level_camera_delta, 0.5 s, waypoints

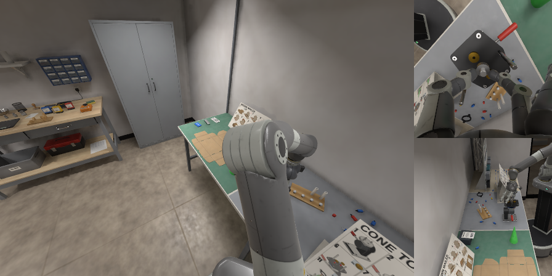R 378 636 430, 1 100 5, 24 -5 97, 22, tips 0 -24 176, 30 124 157, 0 21 178, -30 125 156. Base. Camera 903, 0 62 79, 100 0 0

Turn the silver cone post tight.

R500510500500521500479t500508497i500494505m500489496r500494505 B500500500
